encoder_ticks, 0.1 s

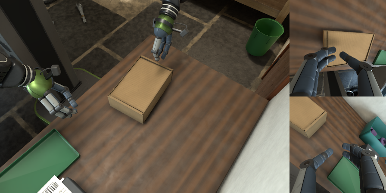R joints 19 -17 112 35 -95 18, 450 -237 174, 68 9 -73, 54 -74 41, 23, tips 0 -20 145, 12 20 147, -12 19 147. L joints 3 14 74 59 -89 84, 564 109 151, 7 -32 -95, -1 -95 32, 8, tips 0 13 145, 12 -13 146, -12 -12 146. Torso joints 783. Base. Camera 799 -376 745, -27 44 -86, 85 53 1
2264,1852,3323,2444,972,2249,23,0,-20,145,12,20,147,-12,19,147,2084,2207,2892,2714,1037,3000,8,0,13,145,12,-13,146,-12,-12,146,783,0,0,2048

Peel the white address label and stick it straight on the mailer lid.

2337,1889,3309,2321,913,2094,23,0,-21,145,12,20,147,-12,19,147,2084,2207,2893,2713,1036,3000,10,0,15,145,12,-14,146,-12,-13,146,783,0,0,2048
